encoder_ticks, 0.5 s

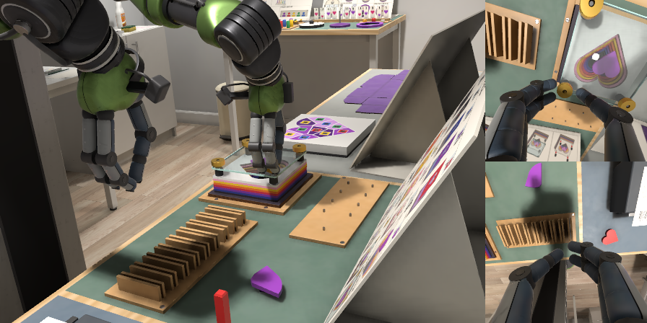R joints 5 -9 106 40 -98 91, 407 -177 171, 0 0 -100, -1 -100 0, 7, tips 0 -13 145, 12 11 146, -12 11 146. L joints -23 7 74 -33 -101 -58, 453 121 84, 2 -3 -100, -16 99 -3, 29, tips 0 24 145, 12 -22 146, -12 -22 147. Torso joints 827. Base. Camera 850 -637 414, -48 80 -36, 87 49 -8
2102,1948,3248,2508,937,3082,7,0,-13,145,12,11,146,-12,11,146,1782,2123,2894,1677,894,1391,29,0,24,145,12,-22,146,-12,-22,147,827,0,0,2048

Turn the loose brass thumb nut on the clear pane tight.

2102,1948,3249,2508,937,3082,7,0,-12,145,12,10,146,-12,10,146,1884,2149,2870,2099,744,2131,30,0,24,145,12,-23,147,-12,-23,147,827,0,0,2048
